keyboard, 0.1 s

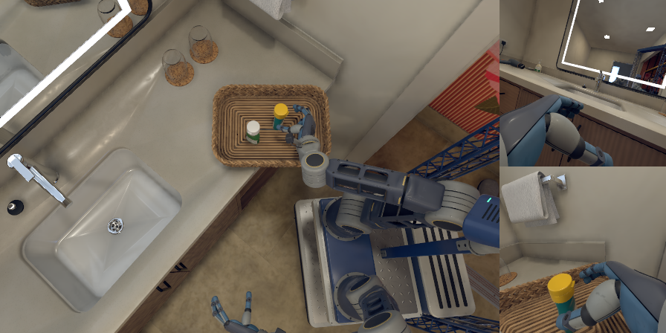R 118 968 430, -62 56 54, 66 0 76, 66, tips 13 0 105, 20 78 106, 5 78 106, -8 34 55. L -47 1048 -80, -19 31 93, 97 22 12, 81, tips 13 8 104, 18 -87 105, 3 -88 105, -11 -88 102. Camera 1934, 0 96 28, 100 0 0

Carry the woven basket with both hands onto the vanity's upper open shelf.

R> d6 r6 s5 e2 L> d1 r6 w19 k3 l2 x1
